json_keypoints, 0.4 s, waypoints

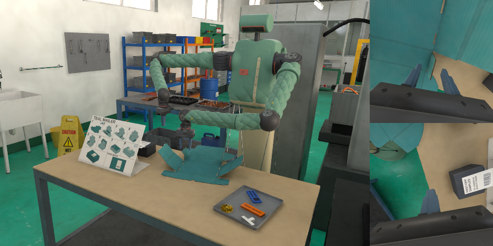R 500 -483 181, 0 0 -100, 100 -4 0, 0. L 578 -259 84, 0 1 -100, 25 -97 -1, 49. Base. Camera 2021 573 745, -83 -48 -29, -51 86 2
{"right": {"points": [499.4, -482.6, 301.3, 489.6, -482.6, 181.3, 509.6, -483.4, 181.3]}, "left": {"points": [578.5, -259.5, 204.0, 586.8, -291.9, 83.7, 569.2, -225.2, 84.3]}, "base": [0.0, 0.0, 0.000]}

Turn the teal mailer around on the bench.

{"right": {"points": [499.4, -481.9, 301.6, 489.7, -481.8, 181.6, 509.7, -482.7, 181.6]}, "left": {"points": [577.8, -256.5, 166.3, 586.3, -287.7, 46.2, 570.1, -224.8, 46.3]}}
